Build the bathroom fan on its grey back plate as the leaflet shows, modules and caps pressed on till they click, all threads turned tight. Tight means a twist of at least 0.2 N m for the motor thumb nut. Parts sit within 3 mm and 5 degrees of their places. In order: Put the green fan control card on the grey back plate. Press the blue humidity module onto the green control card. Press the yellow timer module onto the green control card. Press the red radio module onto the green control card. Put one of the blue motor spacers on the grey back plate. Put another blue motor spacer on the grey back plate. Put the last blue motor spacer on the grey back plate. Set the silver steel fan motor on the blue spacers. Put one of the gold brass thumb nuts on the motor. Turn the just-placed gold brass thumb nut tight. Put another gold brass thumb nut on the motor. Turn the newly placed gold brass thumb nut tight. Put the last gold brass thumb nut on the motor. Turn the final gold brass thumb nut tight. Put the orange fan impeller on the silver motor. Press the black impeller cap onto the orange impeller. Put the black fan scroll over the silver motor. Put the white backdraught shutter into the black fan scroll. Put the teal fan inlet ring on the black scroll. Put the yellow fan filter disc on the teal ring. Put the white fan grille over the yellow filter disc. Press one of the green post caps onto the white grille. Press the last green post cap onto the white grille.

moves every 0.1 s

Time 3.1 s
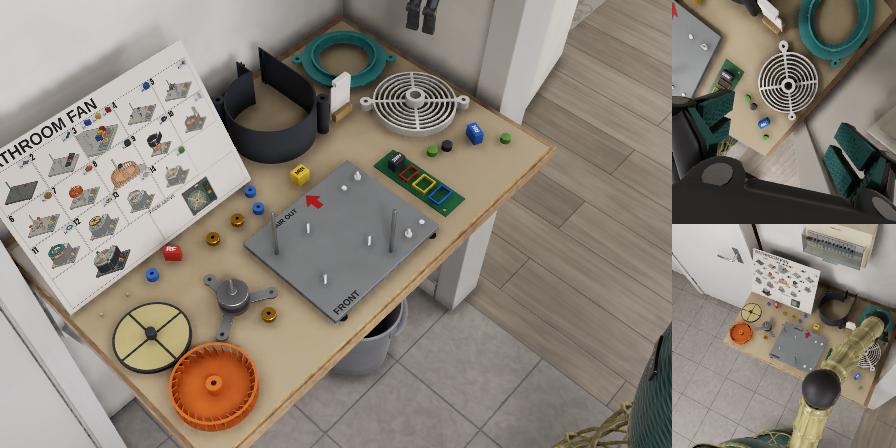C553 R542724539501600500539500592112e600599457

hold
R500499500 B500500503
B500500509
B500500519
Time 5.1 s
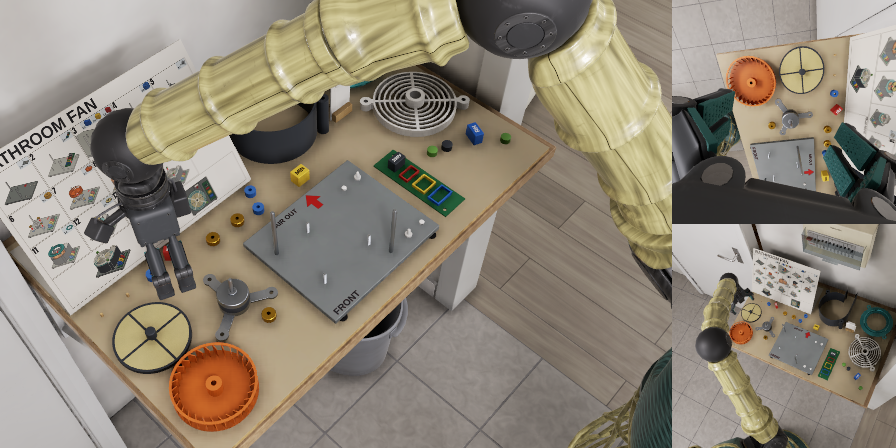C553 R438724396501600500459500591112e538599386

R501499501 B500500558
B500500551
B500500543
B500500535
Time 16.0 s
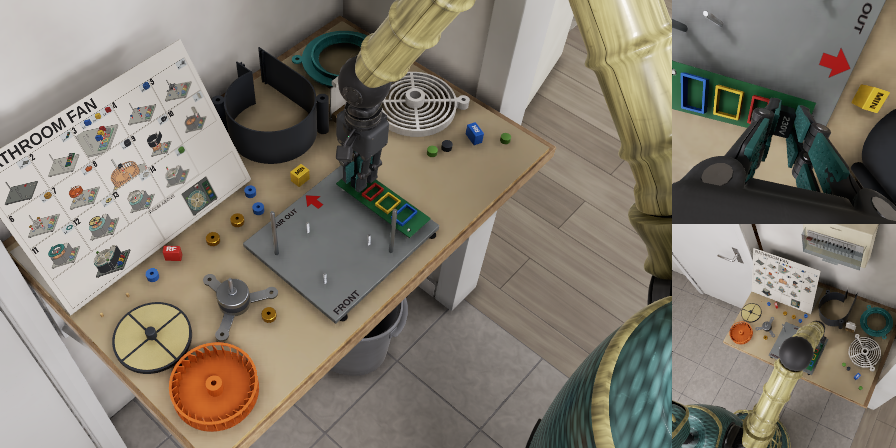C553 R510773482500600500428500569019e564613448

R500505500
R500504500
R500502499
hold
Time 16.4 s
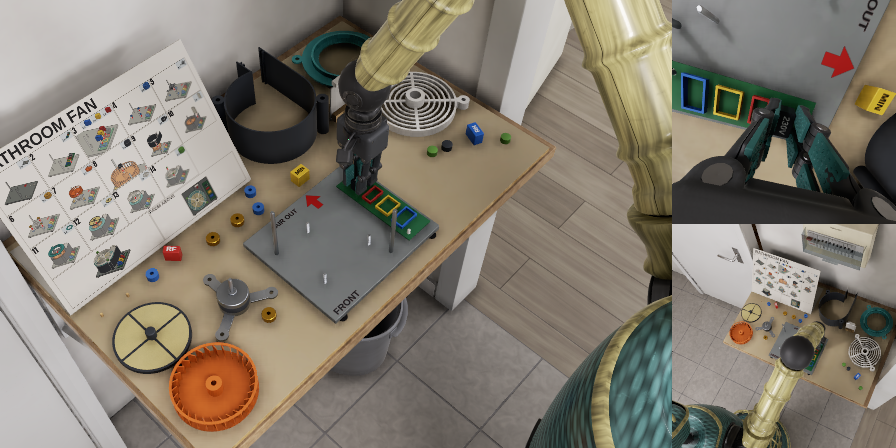C553 R510775482500600500428500569019e563614449

hold
R500500500500500500510
R500499500500500500509
hold
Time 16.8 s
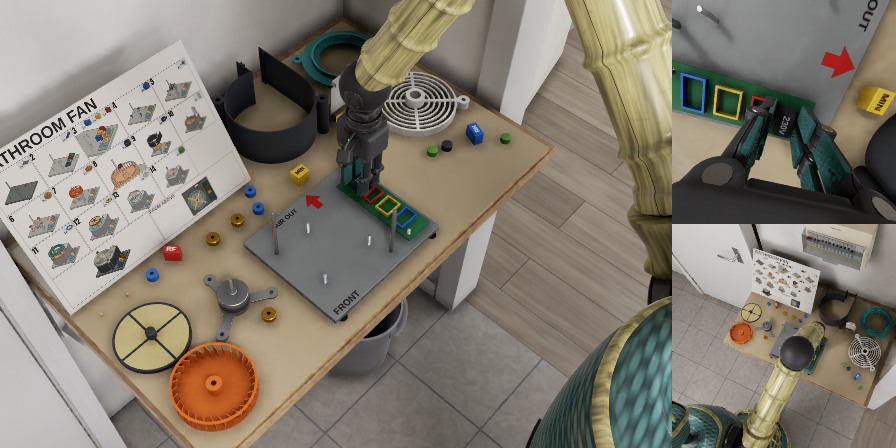C553 R510775482500600500428500569029e563614449

R500497499
R500490499
R501483500501501500506
R506478503500505500500
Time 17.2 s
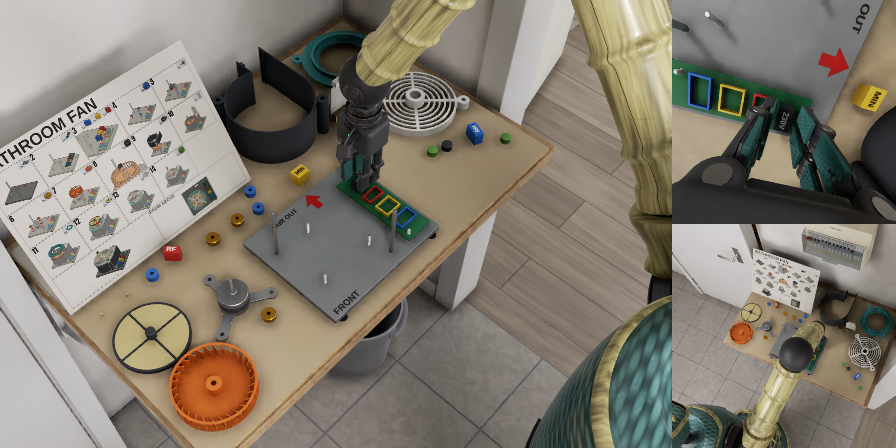C553 R510771482499600500428499570030e565611447

R511477506500511500500
R521485513500520500500
R528494518500528500500
R534500521500533500500
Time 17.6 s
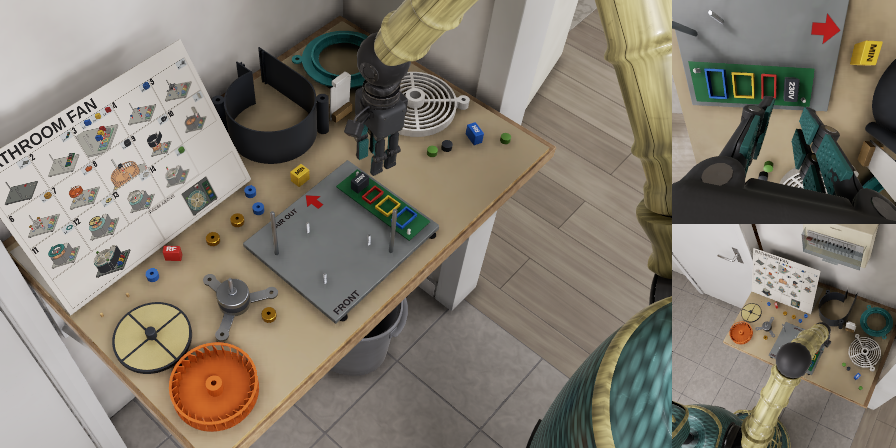C553 R519765487499600500451499587034e571606444

R536502523500535500500
R538502523500537500500
R538502523500537499500e499500500
R538503523499537499500e497502501
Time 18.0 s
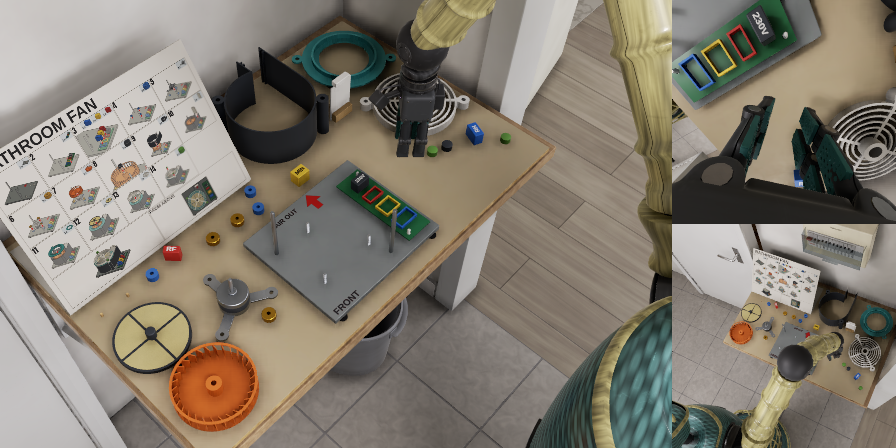C553 R536765498499600500505500600034e573606445

R537503523500537500500
R538503524500537500500
R538502524500537499500
R538502523500536499500
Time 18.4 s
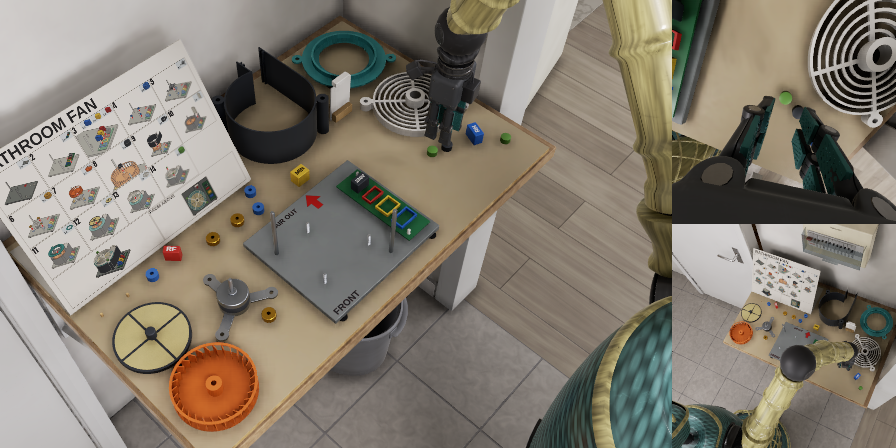C553 R553767508499600500559501581034e573607447

R536503522500535499500
R532506520500531500500
R526509516500526500500
R517513511500517499500
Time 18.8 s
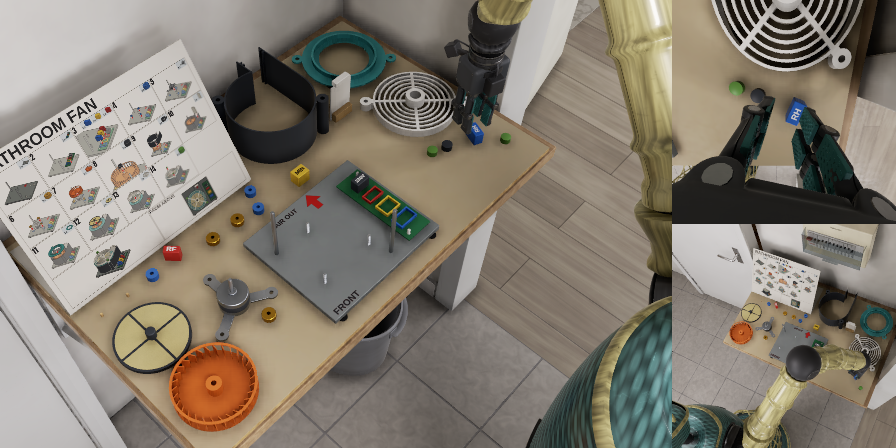C553 R567770517499600499589501545034e574611452

R509514505501508499500
R503509501501503500500
hold
hold
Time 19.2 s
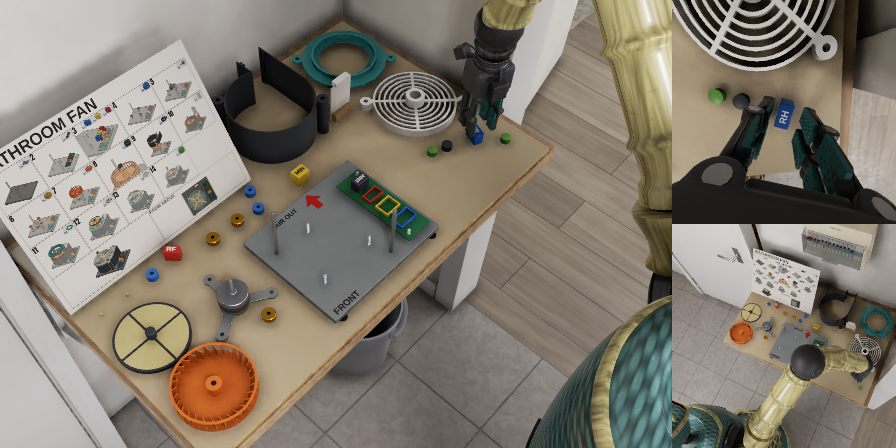C553 R569774519499600500593501537034e573614455

hold
R499500499
hold
R500503500
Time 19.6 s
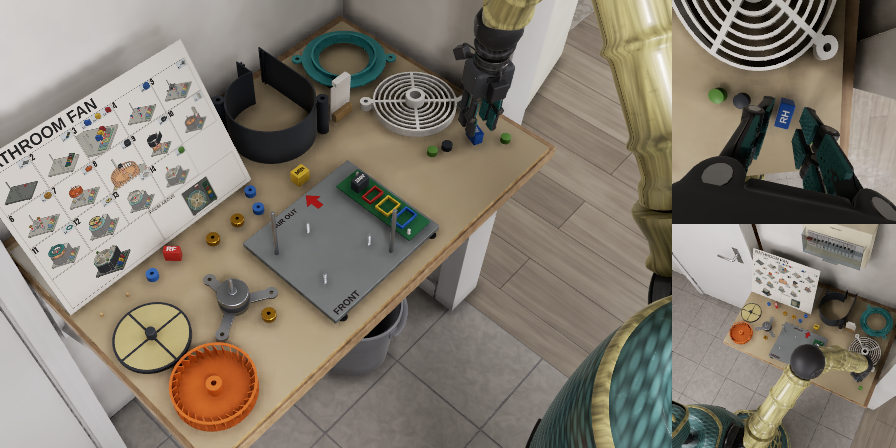C553 R569774518500600500593500538034e573614454

R500508500500499500500
R499512500
R499514500500499500500
R500511500500499500466
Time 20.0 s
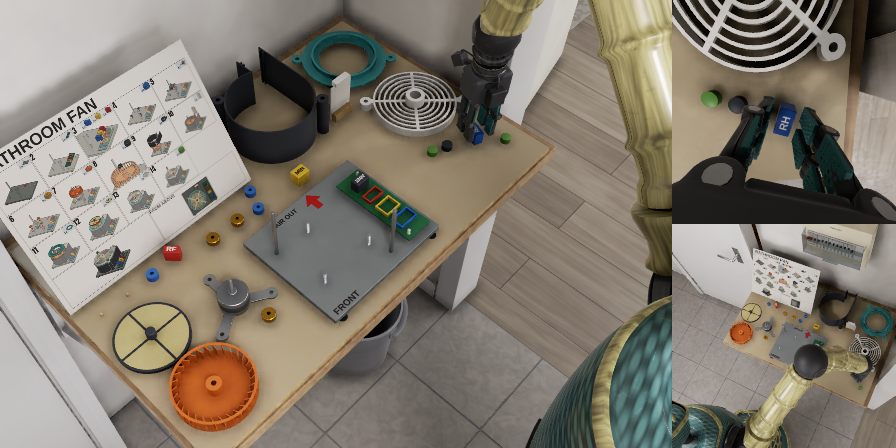C553 R569779519500600500592500539034e573617458

hold
R500500499
hold
hold
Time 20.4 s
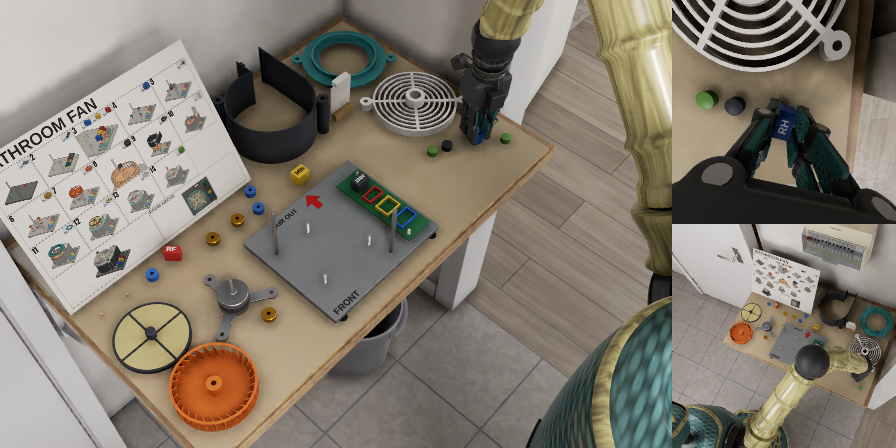C553 R569780519500600500592500539019e573618459

hold
R500495499
R499488498500501500500
R496482494500504500500
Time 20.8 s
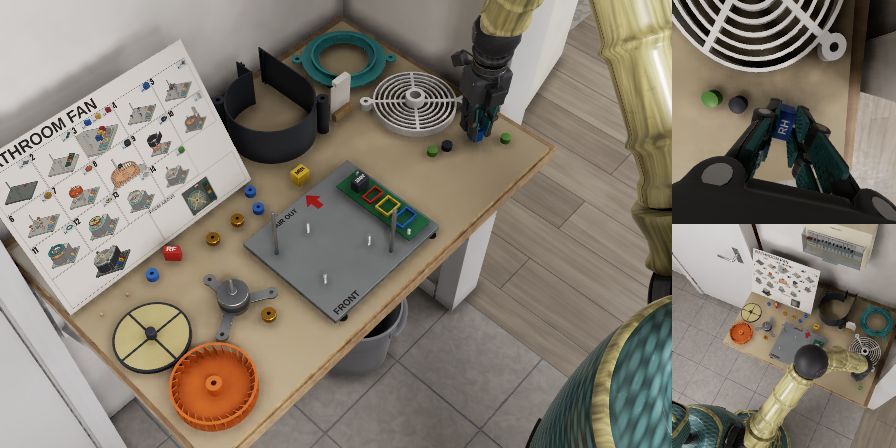C553 R569777518499600500593501538019e573616457

R491478486500508499500
R484479476500514499500e475485468
R476484466500520500500e468487464
R473490459499523500500
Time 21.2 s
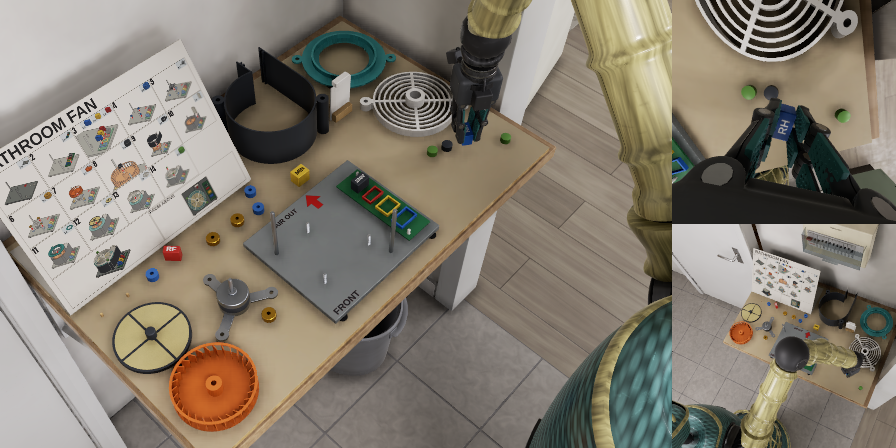C553 R560769506500600500599500514019e564610444

R472493458499524500500
R472494458499525500500
R471495458499525501500
R470495457500525501500
